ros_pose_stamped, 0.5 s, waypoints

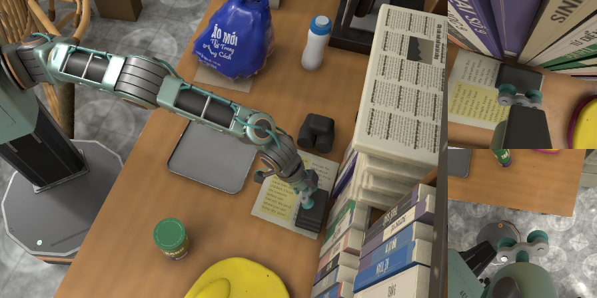R 480 8 347, 11 28 -95, 93 -38 0, 40. L 645 725 97, 43 36 -83, 70 -71 5, 40. Camera 876 384 989, -45 20 -87, 44 90 -2
right_pose: {position: {x: 0.4796, y: 0.0081, z: 0.3472}, orientation: {x: -0.820, y: -0.552, z: -0.124, w: 0.086}}
right_gripper: {position: 0.0400}
left_pose: {position: {x: 0.6446, y: 0.7250, z: 0.0972}, orientation: {x: -0.882, y: -0.368, z: -0.282, w: 0.087}}
left_gripper: {position: 0.0400}

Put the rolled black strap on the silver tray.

right_pose: {position: {x: 0.4792, y: 0.0081, z: 0.3474}, orientation: {x: -0.820, y: -0.552, z: -0.124, w: 0.085}}
left_pose: {position: {x: 0.6616, y: 0.7427, z: 0.0650}, orientation: {x: -0.896, y: -0.374, z: -0.228, w: 0.072}}
left_gripper: {position: 0.0000}
